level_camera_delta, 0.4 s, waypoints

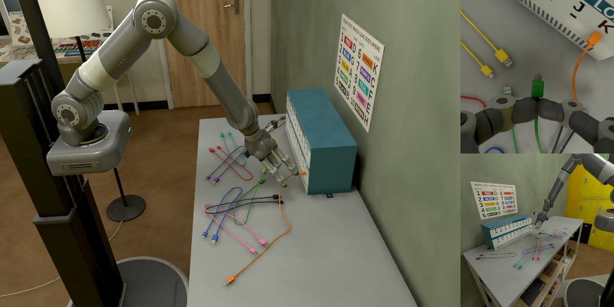R 108 789 1089, 36 91 22, 59 -4 -81, 0, tips 0 -11 159, 30 95 176, 0 9 162, -30 95 176. Base. Camera 893, -3 55 83, 100 5 0

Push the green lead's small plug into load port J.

R508495510505530487500t500516489i500500500m500474481r500500500 B500500500
